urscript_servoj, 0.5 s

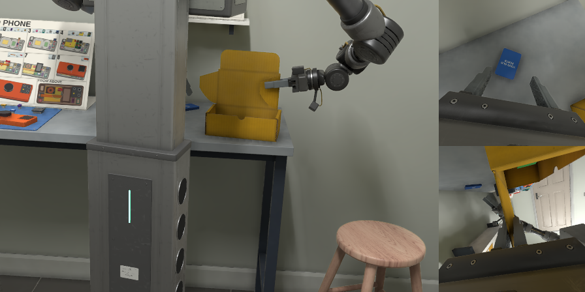R joints 34 43 -51 73 -64 45 6, 445 -200 151, -9 98 -20, -100 -9 0, 8. L joints 60 31 -99 96 -28 -41 -79, 559 126 79, 51 -26 -82, -46 -89 0, 77. Torso joints 885. Base. Camera -1236 -452 495, 92 22 -31, 25 -97 5
servoj([0.5872, 0.7525, -0.8956, 1.2740, -1.1214, 0.7832, 0.0995]) # right
rq_move(236) # right
servoj([1.0551, 0.5465, -1.7321, 1.6759, -0.4884, -0.7208, -1.3830]) # left
rq_move(76) # left
set_torso([0.885])
set_base([0.000, 0.000, 0.0000])

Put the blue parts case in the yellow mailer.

servoj([0.5861, 0.7534, -0.8939, 1.2759, -1.1204, 0.7822, 0.1002]) # right
rq_move(255) # right
servoj([1.0479, 0.5324, -1.7388, 1.6341, -0.4595, -0.6985, -1.4133]) # left
set_base([0.000, 0.000, -0.0002])
